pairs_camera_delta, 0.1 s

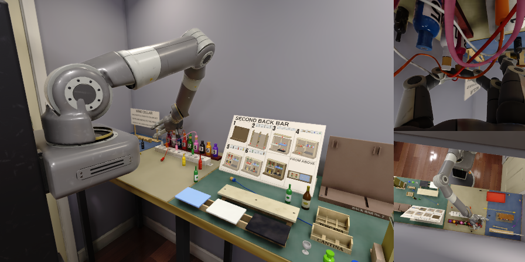R -178 -4 1252, -34 36 87, -91 11 -40, 7, tips 0 -18 159, 30 95 177, 0 12 162, -30 94 176. Base. Camera 1275, 1 -97 -25

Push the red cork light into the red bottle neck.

position x=+0 y=+3 z=+1 rotation rx=-0.1 ry=+0.0 rz=+0.0 grip=-7 thumb thumb_x=+0 thumb_y=+13 thumb_z=-7 index index_x=+0 index_y=+0 index_z=+0 middle middle_x=+0 middle_y=-20 middle_z=-13 ring ring_x=+0 ring_y=+0 ring_z=+0 | base forward=+0 left=+0 turn_left=+0.0
